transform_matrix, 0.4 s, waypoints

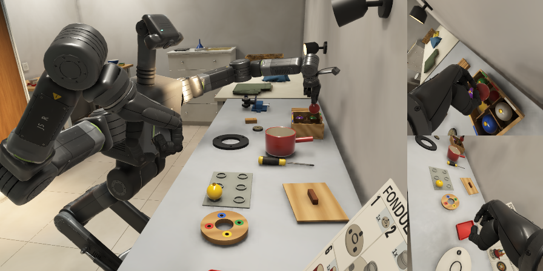R 384 -466 1083, 0 0 -100, 57 82 0, 1, tips 18 34 107, 19 59 108, 7 43 74, -10 40 66, -22 39 60. L 572 587 917, 0 0 -100, -7 -100 0, 0, tips 18 -34 106, 19 -55 108, 7 -43 68, -10 -41 60, -22 -40 54. Base. Camera 663 -886 1316, -38 85 -35, 92 39 -5
right matrix: -0.821 0.570 -0.002 0.384 0.570 0.821 -0.001 -0.466 0.001 -0.001 -1.000 1.083; gripper: 0.001; thumb: 0.018 0.034 0.107; index: 0.019 0.059 0.108; middle: 0.007 0.043 0.074; ring: -0.010 0.040 0.066; little: -0.022 0.039 0.060
left matrix: 0.998 -0.070 0.000 0.572 -0.070 -0.998 -0.001 0.587 0.000 0.001 -1.000 0.917; gripper: 0.000; thumb: 0.018 -0.034 0.106; index: 0.019 -0.055 0.108; middle: 0.007 -0.043 0.068; ring: -0.010 -0.041 0.060; little: -0.022 -0.040 0.054
base: 0.000 0.000 0.000

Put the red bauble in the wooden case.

right matrix: -0.821 0.570 -0.002 0.384 0.570 0.821 -0.001 -0.466 0.001 -0.002 -1.000 1.083; thumb: 0.018 0.035 0.107; index: 0.019 0.058 0.108; middle: 0.006 0.043 0.073; little: -0.021 0.039 0.060
left matrix: 0.998 -0.070 -0.007 0.573 -0.070 -0.997 -0.008 0.590 -0.006 0.008 -1.000 0.888; thumb: 0.019 -0.036 0.105; index: 0.019 -0.052 0.106; little: -0.021 -0.040 0.054
